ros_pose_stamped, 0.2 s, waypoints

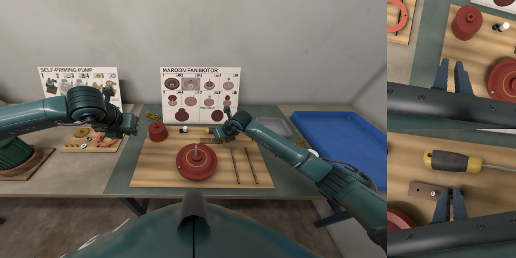R 555 -123 842, 44 18 -88, 38 -93 0, 8. L 449 223 986, 47 -1 -88, -2 -100 0, 13. Base. Head 0 45. Camera 111 0 1337, 71 0 -70, 0 -100 0
right_pose: {position: {x: 0.5553, y: -0.1232, z: 0.8425}, orientation: {x: -0.952, y: -0.186, z: -0.240, w: 0.047}}
right_gripper: {position: 0.0076}
left_pose: {position: {x: 0.4495, y: 0.2225, z: 0.9864}, orientation: {x: 0.971, y: -0.012, z: 0.240, w: 0.003}}
left_gripper: {position: 0.0126}
base: {forward: 0.0000, left: 0.0000, turn_left: 0.000}
head: {pan: 0.001, tilt: 0.779}

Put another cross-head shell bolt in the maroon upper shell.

right_pose: {position: {x: 0.5553, y: -0.1232, z: 0.8520}, orientation: {x: -0.952, y: -0.186, z: -0.240, w: 0.047}}
right_gripper: {position: 0.0000}
base: {forward: -0.0001, left: 0.0000, turn_left: 0.000}
